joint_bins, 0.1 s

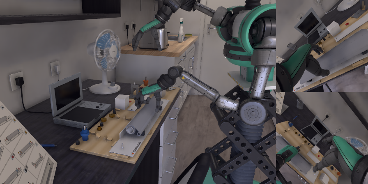R joints 123 21 -102 103 -102 78 -96, 491 29 342, 0 0 -100, 100 0 0, 96, tips 15 -12 123, 21 106 124, 4 106 125, -13 107 122, -28 104 102. L joints 8 14 -18 118 7 -73 10, 479 119 84, 10 -1 -99, -97 24 -10, 72, tips 15 -3 125, 24 -90 125, 6 -90 126, -10 -41 65, -21 -39 58. Torso joints 268. Base. Camera 423 1130 511, 10 -94 -33, -99 -10 0

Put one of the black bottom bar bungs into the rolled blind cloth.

128 128 128 128 128 128 128 255 128 128 128 128 128 128 128 128 128 128 128 128 128 128 128 129 128 128 130 128 126 128 190 128 128 128 128 128 128 128 128 128 128 128 128 128 128 128 128 128 128 128
